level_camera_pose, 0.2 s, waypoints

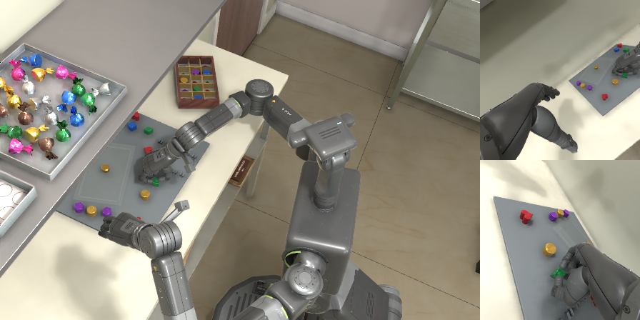R -78 1473 1066, -1 100 0, -96 -1 -26, 7, tips 17 31 106, 18 62 107, 6 44 71, -10 40 63, -21 39 57. L -110 1229 715, -1 98 18, 83 11 -54, 96, tips 15 12 123, 21 -106 124, 4 -106 125, -13 -107 122, -28 -104 102. Base. Camera 1495, 11 77 62, 99 -13 0
R480868517499600500404499474007t500500500i500500500m500500500r500500500l500500500 L473807429499598518583511446096t500500500i500500500m500500500r500500500l500500500 B500500500

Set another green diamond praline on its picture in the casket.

R480868517499600500404499474004t500502499i500497499m500500497r500500498l500500498
